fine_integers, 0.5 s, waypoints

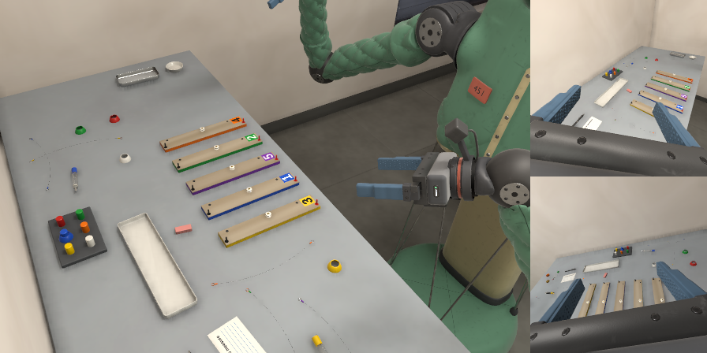R 494 -535 1252, 92 18 -35, 16 -98 -9, 110. L 673 146 1222, 55 -78 -31, -84 -48 -27, 110. Base. Camera 1142 569 1765, -39 -64 -67, -85 52 -1
49367,-53468,125184,-24482,-1153,-16862,11000,67303,14639,122171,18391,-13290,15586,11000,0,0,0

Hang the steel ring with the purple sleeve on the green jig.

49433,-54171,124902,-24459,-1122,-16849,11000,67317,13928,122272,18405,-13319,15575,11000,3,-8182,4
